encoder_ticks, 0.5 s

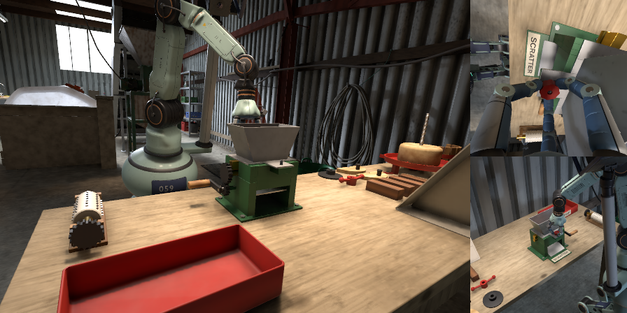R joints -34 -2 124 -19 44 63, 321 178 171, 15 -4 -99, 94 -29 16, 25, tips 0 -19 145, 18 10 146, -18 11 145. Torso joints 158. Base. Camera 996 -246 314, -85 48 -22, 49 87 5
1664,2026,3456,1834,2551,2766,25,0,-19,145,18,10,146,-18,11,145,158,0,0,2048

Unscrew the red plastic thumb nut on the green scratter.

1681,2010,3472,1866,2524,2544,10,0,-3,136,-7,-4,130,5,-3,132,158,0,0,2048
